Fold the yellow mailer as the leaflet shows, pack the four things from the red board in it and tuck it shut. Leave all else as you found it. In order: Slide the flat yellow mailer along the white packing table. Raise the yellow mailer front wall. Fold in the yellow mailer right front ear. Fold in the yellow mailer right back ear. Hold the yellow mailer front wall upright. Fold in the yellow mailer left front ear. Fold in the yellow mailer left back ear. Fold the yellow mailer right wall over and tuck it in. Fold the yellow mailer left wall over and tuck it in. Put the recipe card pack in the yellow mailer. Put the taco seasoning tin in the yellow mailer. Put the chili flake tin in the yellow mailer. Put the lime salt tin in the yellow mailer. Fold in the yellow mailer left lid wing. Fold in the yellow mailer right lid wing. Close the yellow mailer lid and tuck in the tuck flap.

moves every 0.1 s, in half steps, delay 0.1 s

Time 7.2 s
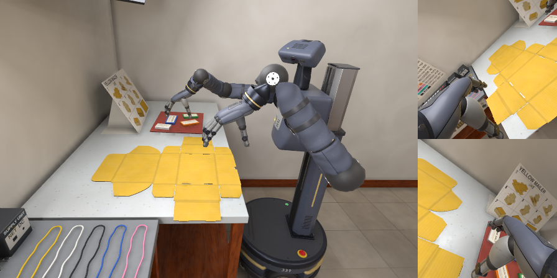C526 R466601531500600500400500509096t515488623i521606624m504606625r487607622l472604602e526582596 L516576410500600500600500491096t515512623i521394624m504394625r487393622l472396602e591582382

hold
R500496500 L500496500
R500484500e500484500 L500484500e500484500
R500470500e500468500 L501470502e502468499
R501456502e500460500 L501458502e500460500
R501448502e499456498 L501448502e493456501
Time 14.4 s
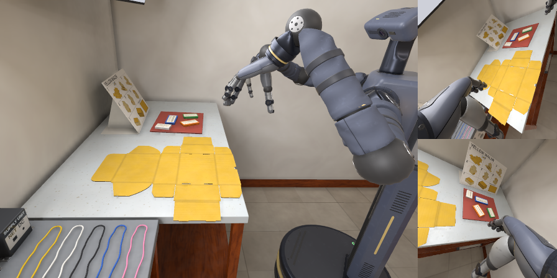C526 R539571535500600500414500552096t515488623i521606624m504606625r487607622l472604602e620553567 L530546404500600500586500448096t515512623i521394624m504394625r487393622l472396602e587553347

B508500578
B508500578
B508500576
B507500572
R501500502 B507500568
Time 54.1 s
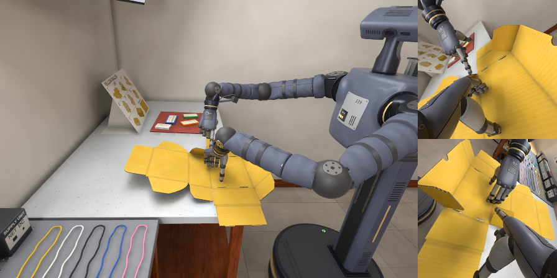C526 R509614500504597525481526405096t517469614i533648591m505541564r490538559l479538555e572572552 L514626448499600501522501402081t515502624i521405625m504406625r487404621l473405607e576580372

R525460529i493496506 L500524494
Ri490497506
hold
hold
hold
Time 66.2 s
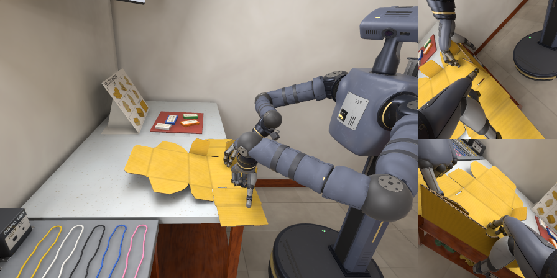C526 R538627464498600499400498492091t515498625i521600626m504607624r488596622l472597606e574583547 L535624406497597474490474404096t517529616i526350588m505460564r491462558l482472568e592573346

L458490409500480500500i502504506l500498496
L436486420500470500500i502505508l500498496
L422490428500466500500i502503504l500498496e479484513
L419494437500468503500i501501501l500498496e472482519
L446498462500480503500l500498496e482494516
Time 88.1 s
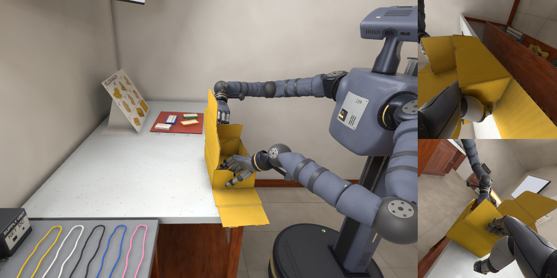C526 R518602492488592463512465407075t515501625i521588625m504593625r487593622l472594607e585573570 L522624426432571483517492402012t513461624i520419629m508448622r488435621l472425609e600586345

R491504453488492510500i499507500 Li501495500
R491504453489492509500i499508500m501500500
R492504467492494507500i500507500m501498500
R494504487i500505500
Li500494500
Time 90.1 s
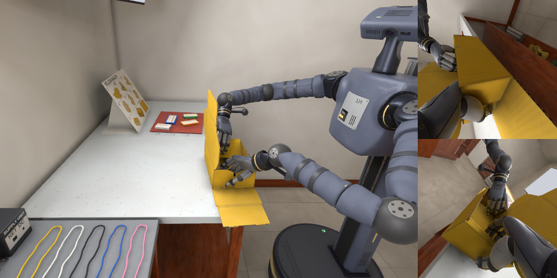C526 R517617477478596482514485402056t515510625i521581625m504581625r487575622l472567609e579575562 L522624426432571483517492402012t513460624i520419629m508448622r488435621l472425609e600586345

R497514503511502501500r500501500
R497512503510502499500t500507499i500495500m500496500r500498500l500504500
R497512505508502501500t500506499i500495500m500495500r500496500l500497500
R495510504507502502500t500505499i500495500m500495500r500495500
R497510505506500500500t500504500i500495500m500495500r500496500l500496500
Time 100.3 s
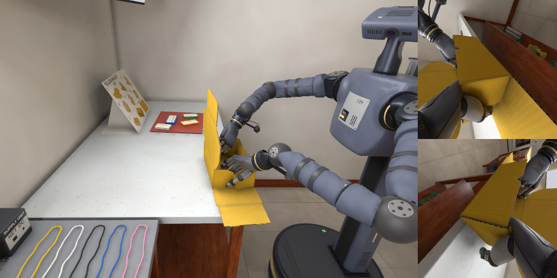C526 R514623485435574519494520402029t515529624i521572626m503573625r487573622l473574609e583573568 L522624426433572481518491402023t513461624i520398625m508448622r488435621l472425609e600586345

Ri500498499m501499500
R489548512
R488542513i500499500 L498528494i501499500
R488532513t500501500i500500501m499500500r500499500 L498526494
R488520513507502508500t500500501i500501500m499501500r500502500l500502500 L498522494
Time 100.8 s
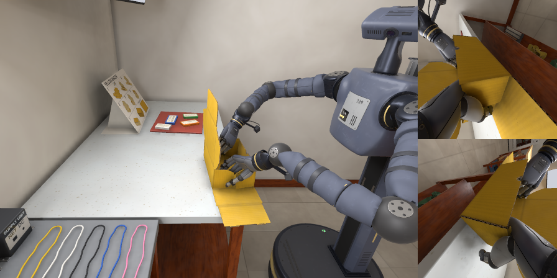C526 R514623486435574520494521402033t515526624i521573626m504574625r487573622l473574609e583573568 L522624426433572481518491402023t513461624i521398625m508448622r488435621l472425609e600586345

R488510513t500498501i500502500m499502500r500503500l500503500 L498520494
R486500515505502509500t500496500i500503500m500503500r500504500l500505500 L498518494
R488490513t500490500i500506500m500507500r500508500l500507500 L498514494i499499500
R489488512501500504500t500485499i500509499m501510499r500510500l500509500
R491494508t500489500m501509499r501510499
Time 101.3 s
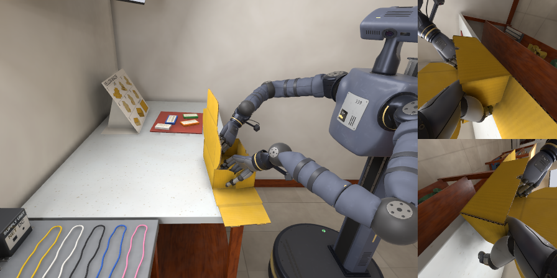C526 R513621487434571522493523403048t515519624i521581626m503582626r487581622l473581609e583573568 L522624426432571481518491402023t513461624i522397625m508448622r488435621l472425609e600586345

R494502505i499504499m501506499r501505500
R495504504i499500500m500501500r500499500
R495504504i499498500m500497500r500496500
R494504505i500497500m500494500
Ri500496500r500497500
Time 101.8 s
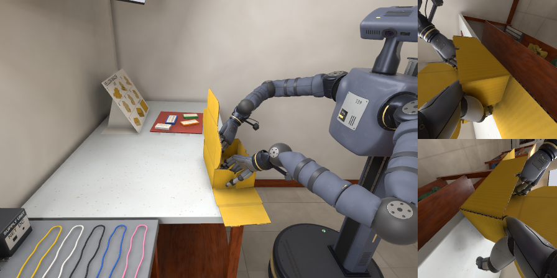C526 R512620488433571522493523403063t515510624i521587625m504588625r488586621l473586609e583572569 L522624426432571481518491402024t513461624i521396625m508448622r488435621l472425609e600586345

Ri500496500m500495500r500497500
Rr500497500
Ri500496500m499495500r500497500
Rm499495500
R495508504i500496500m499495500r499497500 L498516494
R494510502500500500500i500496501m500495500 L498520494
R494512500500498500500i500496501m500495500 L498524494
R493514498r500498500 L498526494
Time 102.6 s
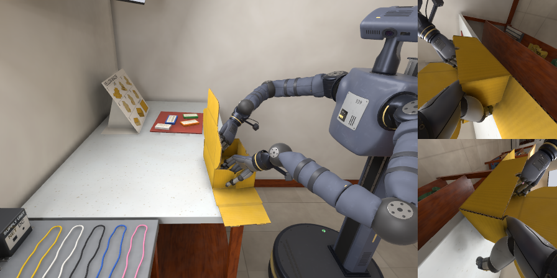C526 R512620488433571521493523403059t515510624i521584625m504584625r487583622l473586609e583572569 L522624426432571481518491402024t513461624i521396625m508448622r488435621l472425609e600586345

R493518498r500499500 L498528494
R493522501r501501500
R494526505r501502500
R495532507i500500499m500499500
R495536510i500501500m500501500r500501500
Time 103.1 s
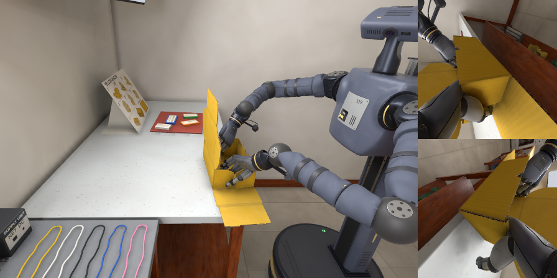C526 R511622487433571520494522403056t515510624i521581626m504581625r488582622l473586609e583573568 L522624426432571482518491402024t513461624i521396625m508448622r488435621l472425609e600586345

R494540511
R493542514i500502500m500502500
Rm500502500
L498528494
Rt501501500
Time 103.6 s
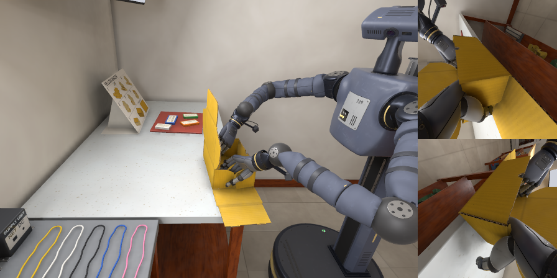C526 R512623486434572521493523403057t515510624i520582625m504582625r488583622l473586609e582573567 L522624426433571481518491402024t513461624i521396625m508448622r488435621l472425609e600586346

Ri501501500
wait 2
Ri501492500m500491500r500492500l500491500
Ri501488500m500488500r500488500l500488500
Rm500489500r500489500l500489500
Rt500514499i500498499m500500499r500499500l499500500
Rt502528495i499492498m501498498
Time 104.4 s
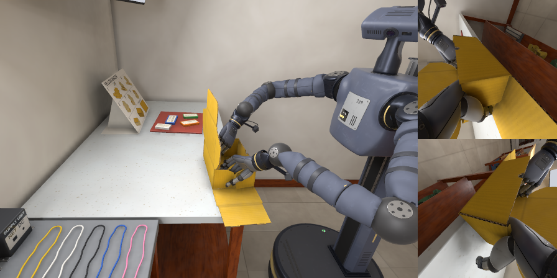C526 R512623486435573521494523403049t515511624i521575626m504575626r488574622l473575609e582573567 L522624426433571481518491402024t513461624i521396625m508448622r488435621l472425609e600586346

Rt503537490i499486496m501494497l500503500
Rt502526492r500497499
Rt502519493i500480496m500487498r500495499l500494500
Rt501509498l500492500
Rt500502501i500483497m500490498
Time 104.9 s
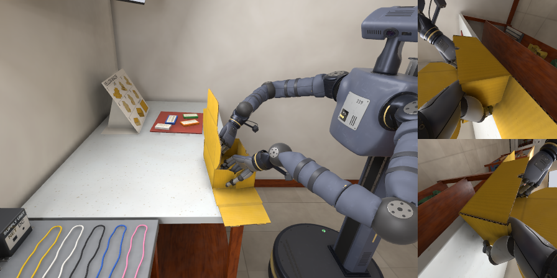C526 R512623485435573519495521402009t517548616i521572625m504573625r488573621l472574609e582573567 L522624426432571481518491402024t513461624i521396625m508448622r488435621l472425609e600587345

Rt500495503i499488497m500493498
R490530519t500498501i500494499m500497499r500499500l500501500
R490522516t501502498i500501500m500501500r500501500l500502500e507506505
R491514513t501503498i500502500m500502500r500502500l500504500e505500506
R491508511t500501499i500502500m500502500r500503500l500505500e505506503
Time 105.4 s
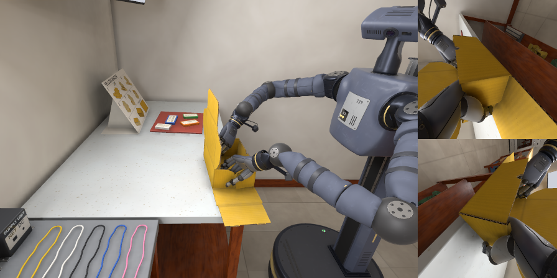C526 R512623485435573519496521402014t516544618i521573625m504573625r488572621l473571609e582572567 L522624426432571481518491402024t513461624i521396625m508448622r488435621l472425609e600587345

R492500507t500498500i500502500m500502500r500504500l500505500e504506502
R494494502t499484504i500506500m500506500r500508500l500508500e503500503
R493492501t499469507i500512500m500512500r500512500l500508500
R494494502t499466506i500512499m500512499r500508500 L498526491497504505500
R495496504t499480503i500509499m500509499r500502500l500505500 L498526491495506507500
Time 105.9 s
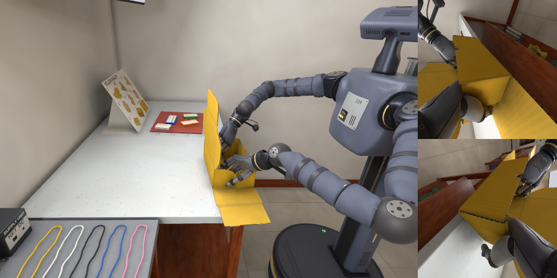C526 R512621486433571521494523403037t516531621i521582626m504582626r488582621l473581609e582572567 L522624427432571482517491402024t513461624i521396625m508449622r488435621l472425609e600586345

R497498505i499504499m500501500 L496526493495504507500
R497500505i499501500m500495500 L495526491495504507500i501501500
R494500505i499499500m500493500r500498500 L495526491495506507500i501502501
R493500504i500495500m500493500 L495526491495504507500i502504501
Ri500493500m500494500 Li503508503
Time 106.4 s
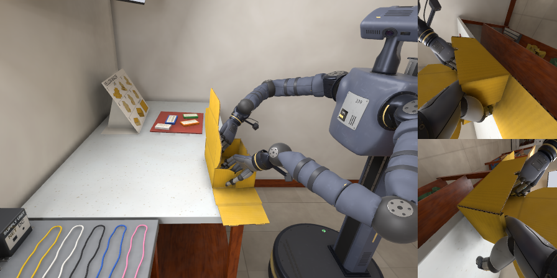C526 R512620488432571521494523403064t515511624i520591625m504587625r488585621l473586609e583571569 L522624427430570483513489402024t514461624i520396624m508448622r488435621l472425609e600585345

Ri501493501
R497502500t500499500m500495500 Li504508503
hold
hold
Rt500501501i499500500r500499500
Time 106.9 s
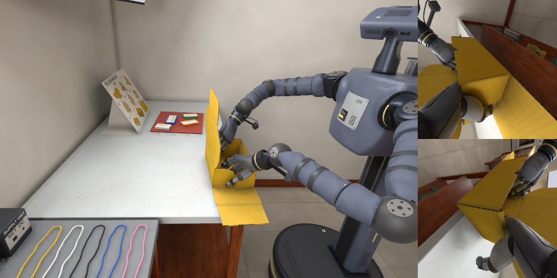C526 R511619488432571521494523403058t515510624i521584626m504583625r488584621l473586609e583571569 L522624427430569483513489401023t514461624i522397625m508449622r488435621l472425609e600586345

R502508499500502503500t500505501i499498500m500498500r500494500l500494500
R506512498500504506500t501519498i499491499m500495499
R509514498500504506500t503534492i500482498m500490498
R508516501500502506500t504540486i500478496m500488497r500494499
R504520505t499487502i501499501m500499501r500500501l500501500
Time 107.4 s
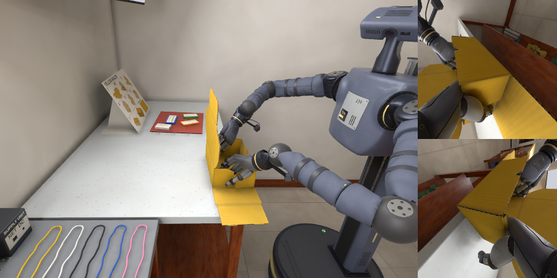C526 R513620488430568522491522403036t516528622i520579625m504579625r488579621l473580609e584573569 L522624427430569483513490401023t514461624i522397625m508449622r488435621l472425609e600586345

R501526510r500501500
R498530513i501505501m500504502
R496536514i500503500r500501500
R495542515
R494546518i500500499m500500499
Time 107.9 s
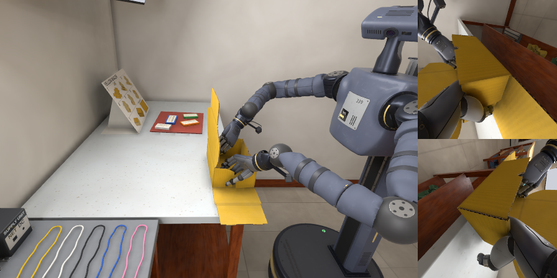C526 R514622487431568522490521403048t515516624i521579626m504578626r487578621l473581609e584574569 L522624427429569484513490401023t514461624i523397625m508448623r488435621l472425609e600586345

R493552519501498504500
R490556522i500499500
R491554523
hold
R490552525
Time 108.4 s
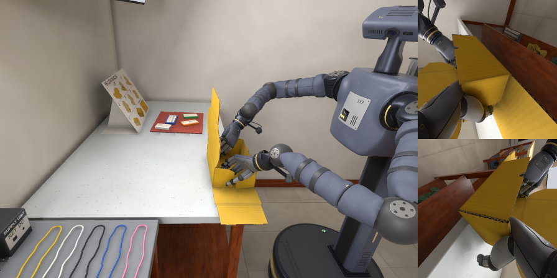C526 R515623487433570523490521403048t515515624i521578625m504578625r487579622l473581609e584574569 L522624427429569483513490401023t514461624i523397625m508448623r488435621l472425609e600586345

Ri501500500
hold
hold
R493530522504498507500t501491499i501509500m500508500r500508500l499508500
R497512521503500503500t501484499i502515500m500512500r500512500l499512498
R501498510499498498500t501483499i502516500
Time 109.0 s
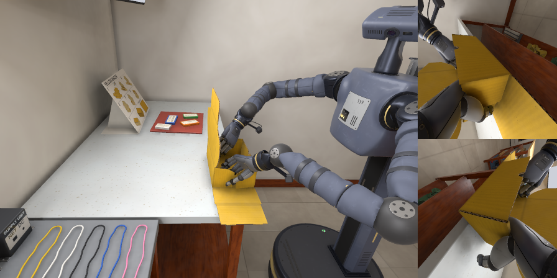C526 R515623487434571524489523403052t515514624i520580625m504580625r487581622l473583610e584574569 L522624427429569483513490401023t514461624i523397625m508448623r488435621l472425609e600586345

R506490500494494490500t500494500i502515499 Li497498499
R509496489489490481500r500502500l500503499 Li495494497
R509506479486490475500t499503501i499498500 Li494492496
R507514475488488471500i499494501 Li494492496
R506516476489488472500t500501500i499494501 L494526490i495492496
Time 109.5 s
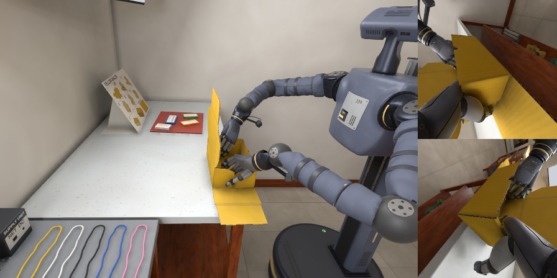C526 R518622486446582518495518402077t515501624i522597625m504590625r487591622l473592608e583571569 L522624427430569483513489401024t514461624i520396625m508449622r488435621l472425609e600585345

R503522485493494482500t500501500i500496500e491498489 Li500499500
R501530492498498491500i501499500
R500530497i502502500 L495526491
Ri502504500
Ri503506500
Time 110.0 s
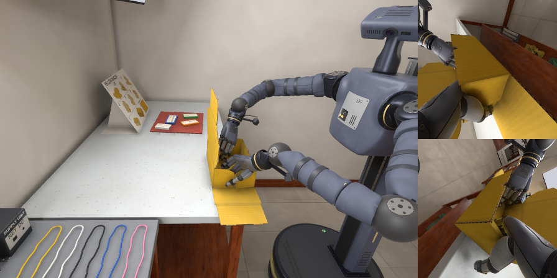C526 R519624483456589509503511401071t515503624i518586625m504590625r487591622l473593608e581570567 L522624427431570482513488402026t514461624i520392623m508448622r488435621l472425609e599585345

Ri503507500
Ri504508501 L496524493t503487495i501503501m498509495
R500524500506500498500i504508501 L496514493t501495499i500501501m499503499
Rt500501500i505509500 L502502493t500501500i500499500m500499500r500499500l500499500
Ri505510500 L509476495504502502500t500502500m500498500r500497500l500497500
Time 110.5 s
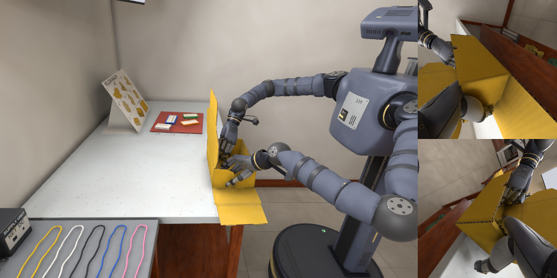C526 R519624483456590507503510401071t515503624i518586626m504590625r487591622l473593608e581571567 L522624426431570482513487402026t514462624i521394624m509448623r488435621l472425609e599585345

Ri506511499 L516450497511502491500t500503500i499500500m501496500r500496500l500496500
Ri506512499 L520432499516500481500t500504500m501496500r500495500l500495500
Ri507513499 L526428499517500474500t500521500i500502501m503478502r500487500l500489500
Ri507514499 L529432494516498470500t501528500m501473503r500485501l501491500
Ri507514499 L531440481518494469500t501524500m499472503r500485500l501495500
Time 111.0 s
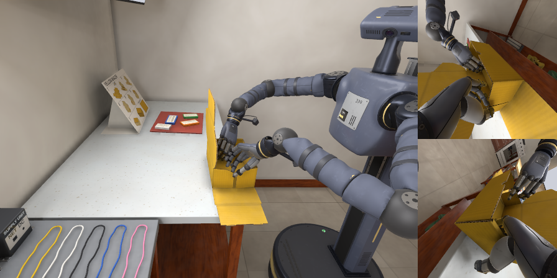C526 R519624483456589507503509400070t515503624i520586625m504590625r487591622l473593608e581571567 L528610426441580489512496401038t514470624i522390622m509443623r487427622l472417609e600577341

Ri508515499 L533458456518488471500i498503501m497486501r500490500
Ri508516499 L536478429515480474500t500505500m498491500
L537490415512476474500m499494500r500498500
Ri507517498 L539496411510474475500t500501500m497496500
L541504409510474478500m498498500
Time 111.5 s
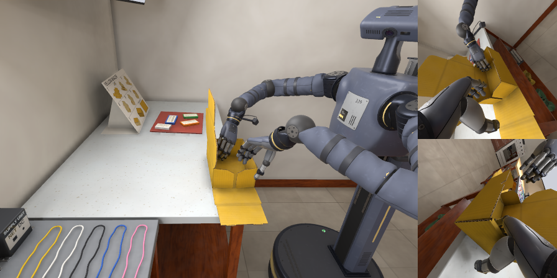C526 R519624483456589507502509400071t515503624i521589626m504590625r487591622l473593608e582570567 L540600412465593496526505404075t515494625i521394624m507414626r487411622l473412609e611568331

L542514411510474478500m498499500
L544528417507474481500
Ri507505498 L545540421504476483500i500502501
Ri506502499 L548550424503476482500i500504502
Ri506499499 L548554427503476485500i500506502
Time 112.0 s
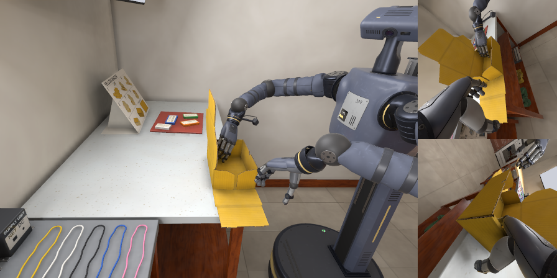C526 R519624482456590507503509400077t515503624i522601624m504590625r487591622l473593608e582571567 L555606386485599497552505415076t515494625i521395624m504412626r487411622l473412609e639556321

Ri506497500 L548556430501476486500i500506501
Rt500499500i505495501 L548556430501476486500i500507500
Ri505493502 L549556428501476486500i500506500
Ri505492502 L546552434501478486500i500506500
Ri505491502 L527532461501488492500i500506500
